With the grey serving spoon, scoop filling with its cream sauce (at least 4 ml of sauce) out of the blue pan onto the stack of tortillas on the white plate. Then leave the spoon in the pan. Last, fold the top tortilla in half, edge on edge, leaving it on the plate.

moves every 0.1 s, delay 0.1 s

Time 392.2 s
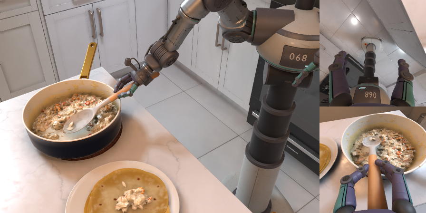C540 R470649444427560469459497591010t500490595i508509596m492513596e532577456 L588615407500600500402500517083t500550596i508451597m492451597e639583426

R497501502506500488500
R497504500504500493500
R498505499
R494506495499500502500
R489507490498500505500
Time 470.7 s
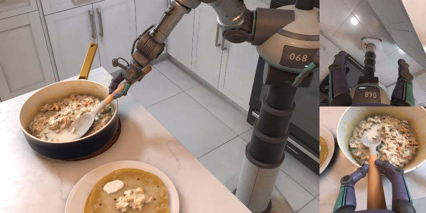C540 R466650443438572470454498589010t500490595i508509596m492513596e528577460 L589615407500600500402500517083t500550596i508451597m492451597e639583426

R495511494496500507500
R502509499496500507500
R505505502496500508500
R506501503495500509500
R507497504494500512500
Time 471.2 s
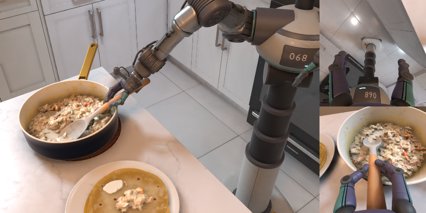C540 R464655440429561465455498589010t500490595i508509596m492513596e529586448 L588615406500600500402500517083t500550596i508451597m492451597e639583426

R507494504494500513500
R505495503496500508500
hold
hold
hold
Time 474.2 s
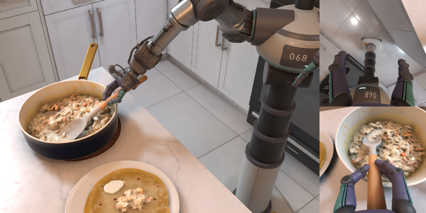C540 R462654441433566467454498589010t500490595i508509596m492513596e528584451 L588615406500600500402500517083t500550596i508451597m492451597e639583426

R506501503495500509500
R507497504494500511500
R508492505494499511500
R507487505499500502500
R507484506505500491500
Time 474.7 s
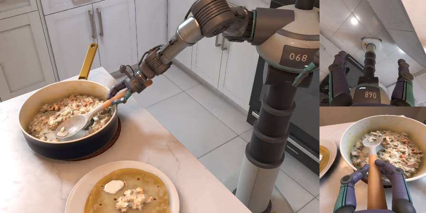C540 R465654442422549461454498589010t500490595i508509596m492513596e531590444 L588615406500600500402500517083t500550596i508451597m492451597e639583426

R507484508508500485500e505467525
R506487509508500484500
R501494505508500485500
R497501501507500488500
R497504499504500494500
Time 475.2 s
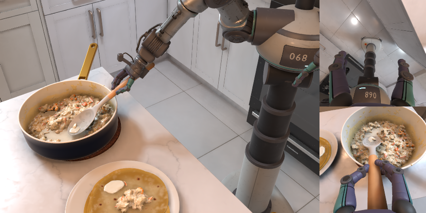C540 R468648446437571468453498589009t500490595i508509596m492513596e532575458 L588615406500600500402500517083t500550596i508451597m492451597e639583426

R498505499
R494506495499500502500
R489507491497500504500
R487509489497500506500
R489511489496500507500
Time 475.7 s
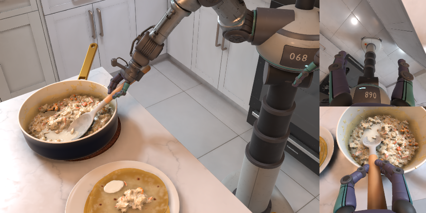C540 R465650443438572469454498589010t500490595i508509596m492513596e528578458 L589615407500600500402500517083t500550596i508451597m492451597e639583426

R495511493496500507500
R501509499496500507500
R505505503496500508500i500484493m500475486
R506500503495500509500e510516483
R507496504494500512500e510515484
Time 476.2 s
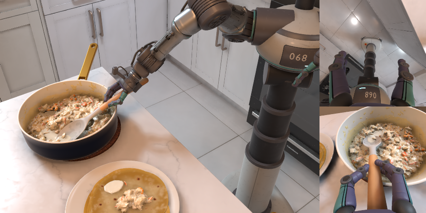C540 R463655441429561465454498589010t500490595i508509596m492513596e529588447 L588615406500600500402500517083t500550596i508451597m492451597e639583426

R507494504493500513500e508513487
R505496503496500508500
hold
hold
hold
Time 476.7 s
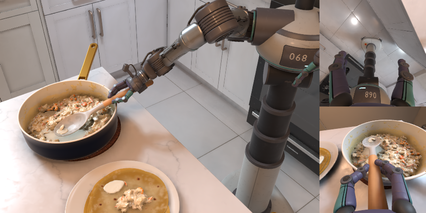C540 R465653442420546460454498589009t500490595i508508596m492513596e533593441 L588615406500600500402500517083t500550596i508451597m492451597e639583426

hold
hold
hold
hold
hold
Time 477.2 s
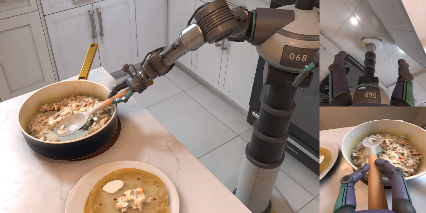C540 R465653442421546460454498589009t500490595i508508596m492513596e533593441 L588615406500600500402500517083t500550596i508451597m492451597e639583426

hold
hold
hold
hold
R501499500499500502500
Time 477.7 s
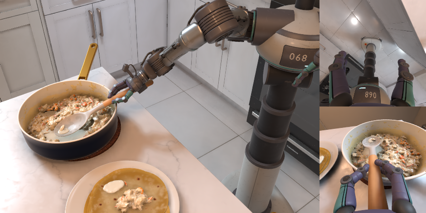C540 R465653442421546460454498589009t500490595i508508596m492513596e533593441 L588615406500600500402500517083t500550596i508451597m492451597e639583426

R503497501495500507500
R505495501492500513500
R506495501491497515500
R506495500492494514500
R506495497494494509500
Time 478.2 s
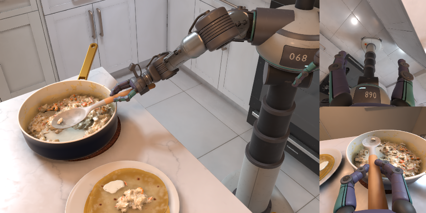C540 R467652442415529455453500588009t500490595i508508596m492513596e533598439 L588615406500600500402500517083t500550596i508451597m492451597e639583426

R509496492497495504500
R515495483499493502500e513499494
R522494476500490501500e519497493
R528495471501489499500e526492493
R532496467503489497500e531489495
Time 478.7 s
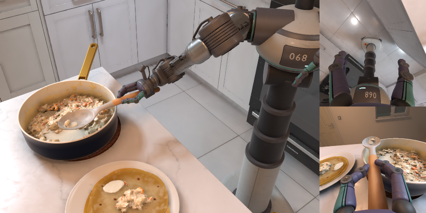C540 R474649435420518442441500581009t500490595i508508596m492513596e537600437 L588615406500600500402500517083t500550596i508451597m492451597e639583426

R535497466504490496500e534486497
R534497467505491495500i500484491e534485500
R529496471507492493500e527481506
R522495475508493492500e517475512
R512492480510495491500e507472517
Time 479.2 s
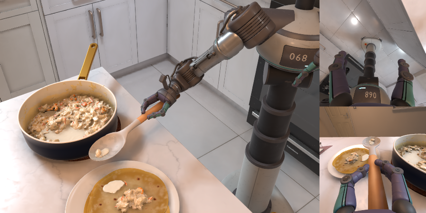C540 R492647418434530431428499569009t500490595i508508596m492513596e554592436 L588615406500600500402500517083t500550596i508451597m492451597e639583426

R504490485512497490500
R500488488512498490500
R498488490513499490500
R497488490514499489500
R495489489514499489500
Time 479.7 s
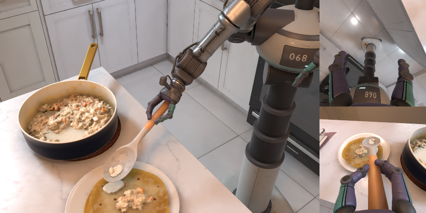C540 R495643409446556437423498564009t500490595i508508596m492513596e554577447 L588615406500600500402500517083t500550596i508451597m492451597e639583426

R492489488514499490500
R490490486514500490500
R488489485513500490500
R488489485513500490500
R488490485514501490500
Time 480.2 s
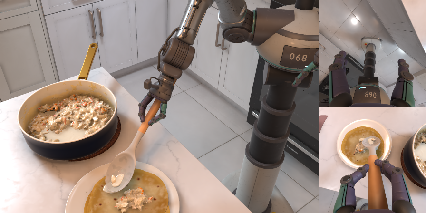C540 R491637401460579454422497562009t500490595i508508596m492513596e530573463 L588615407500600500402500517083t500550596i508451597m492451597e639583426

R488491485514501490500
R489491486512500491500
R490492488511500492500
R493494491508500494500
R496496495505500496500
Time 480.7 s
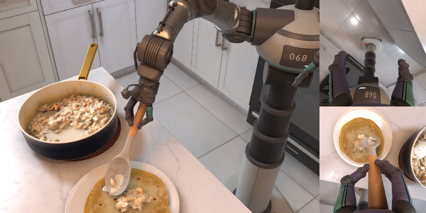C540 R485633394475594475422496562009t500490595i508508596m492513596e521588454 L588615406500600500402500517083t500550596i508451597m492451597e639583426

R498497498
hold
hold
hold
hold
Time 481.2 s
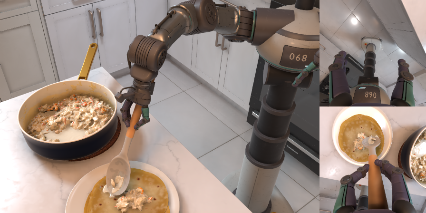C540 R484632393479595479421496562009t500490595i508508596m492513596e522594449 L588615406500600500402500517083t500550596i508451597m492451597e639583426

hold
hold
hold
hold
hold
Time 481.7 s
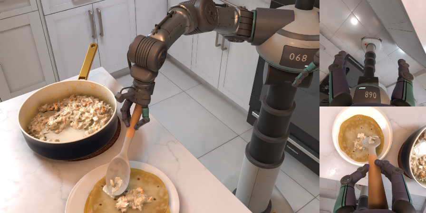C540 R484632393479595479422496562009t500490595i508508596m492513596e522593449 L588615406500600500402500517083t500550596i508451597m492451597e639583426

hold
hold
hold
hold
hold
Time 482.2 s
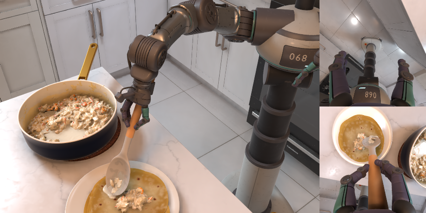C540 R484632393479595479422496562009t500490595i508508596m492513596e522593449 L588615406500600500402500517083t500550596i508451597m492451597e639583426

hold
hold
hold
hold
hold
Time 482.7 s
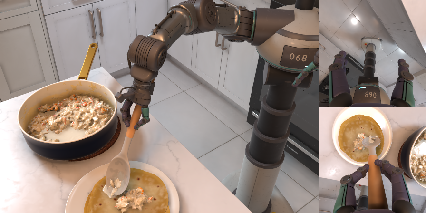C540 R484632393479595479422496562009t500490595i508508596m492513596e522593449 L588615406500600500402500517083t500550596i508451597m492451597e639583426

hold
hold
hold
hold
hold
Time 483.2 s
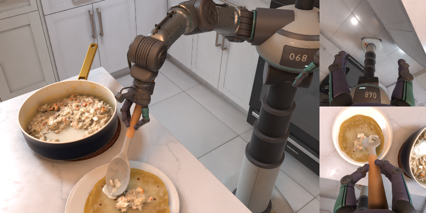C540 R484632393479595479422496562009t500490595i508508596m492513596e522593449 L588615406500600500402500517083t500550596i508451597m492451597e639583426

hold
hold
hold
hold
hold
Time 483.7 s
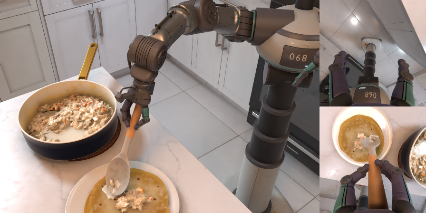C540 R484632393479595479422496562009t500490595i508508596m492513596e522593449 L588615406500600500402500517083t500550596i508451597m492451597e639583426

hold
hold
hold
hold
hold
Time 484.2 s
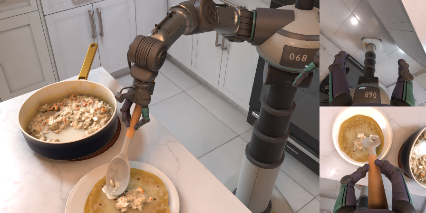C540 R484632393479595479422496562009t500490595i508508596m492513596e522593449 L588615406500600500402500517083t500550596i508451597m492451597e639583426

hold
hold
hold
hold
hold
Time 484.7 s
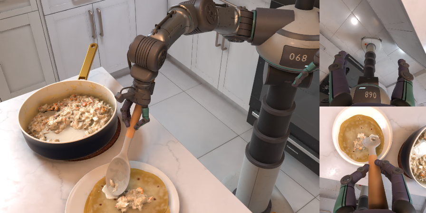C540 R484632393479595479422496562009t500490595i508508596m492513596e522593449 L588615406500600500402500517083t500550596i508451597m492451597e639583426

hold
hold
hold
hold
hold
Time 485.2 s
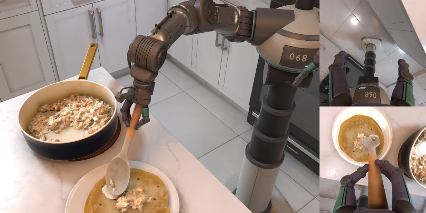C540 R484632393479595479422496562009t500490595i508508596m492513596e522593449 L588615406500600500402500517083t500550596i508451597m492451597e639583426

hold
hold
hold
hold
hold
